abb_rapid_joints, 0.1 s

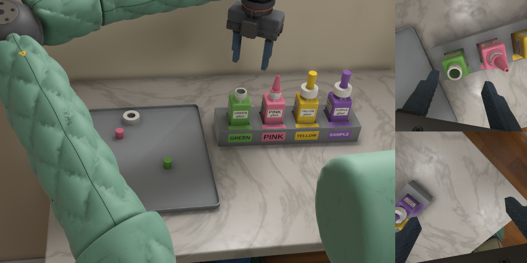R joints 118 46 -96 98 -69 101 -107, 760 -237 281, 0 0 -100, -34 -94 0, 110. L joints 117 42 -102 103 110 -92 40, 752 170 203, 0 0 -100, -32 -95 0, 56. Torso joints 504. Camera -261 214 829, 77 5 -64, 10 -99 4
T_ROB_R: MoveAbsJ [118.1,45.9,-96.4,98.2,-69.2,100.6,-106.8], vmax, fine, tool0;
T_ROB_R: g_MoveTo 110.0;
T_ROB_L: MoveAbsJ [117.0,42.3,-102.3,102.9,110.2,-91.6,40.1], vmax, fine, tool0;
T_ROB_L: g_MoveTo 56.3;
Set_torso [504.5];

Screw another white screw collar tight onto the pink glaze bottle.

T_ROB_R: MoveAbsJ [118.1,46.0,-96.4,98.2,-69.2,100.7,-106.8], vmax, fine, tool0;
T_ROB_L: MoveAbsJ [117.2,47.5,-104.4,104.4,108.5,-91.3,43.6], vmax, fine, tool0;
